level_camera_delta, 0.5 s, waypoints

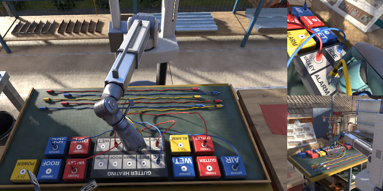R -8 779 390, 30 94 16, 54 -3 -84, 0, tips 17 41 122, 17 63 122, 7 33 70, -8 29 64, -17 31 57. Base. Camera 849, 0 77 64, 100 0 0

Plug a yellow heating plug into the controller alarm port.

R500510500500522501500t504537476i506463483m500500500r500501499l501499500 B500500500
